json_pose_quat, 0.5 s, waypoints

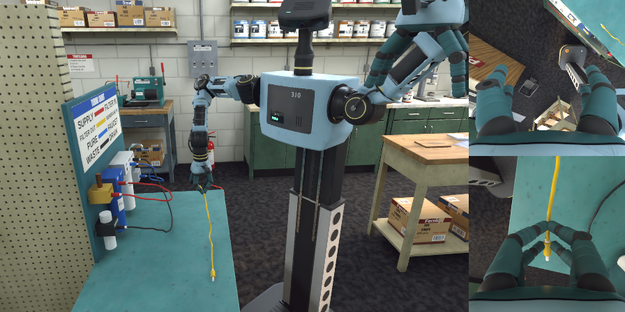R 262 -321 134, 1 3 -100, 97 -26 0, 0, tips 19 -4 130, 19 7 132, -19 12 131, -19 -11 130. L 348 450 659, 0 0 -100, 0 -100 0, 112, tips 19 66 131, 19 -66 131, -19 -66 131, -19 66 131. Base. Camera 896 636 724, -61 -71 -36, -76 65 0
{"right": {"position": [0.262, -0.321, 0.134], "rotation": [0.008, -0.794, -0.608, -0.015], "gripper": 0.000, "thumb": [0.019, -0.004, 0.130], "index": [0.019, 0.007, 0.132], "middle": [-0.019, 0.012, 0.131], "ring": [-0.019, -0.011, 0.130]}, "left": {"position": [0.348, 0.450, 0.659], "rotation": [0.000, 1.000, 0.000, -0.001], "gripper": 0.112, "thumb": [0.019, 0.066, 0.131], "index": [0.019, -0.066, 0.131], "middle": [-0.019, -0.066, 0.131], "ring": [-0.019, 0.066, 0.131]}, "base": [0.000, 0.000, 0.000]}

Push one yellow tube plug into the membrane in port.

{"right": {"position": [0.328, -0.370, 0.233], "rotation": [0.007, -0.539, -0.842, -0.003], "thumb": [0.019, 0.025, 0.109], "index": [0.019, -0.036, 0.094], "middle": [-0.019, -0.030, 0.097], "ring": [-0.019, 0.031, 0.097]}, "left": {"position": [0.349, 0.450, 0.659]}}
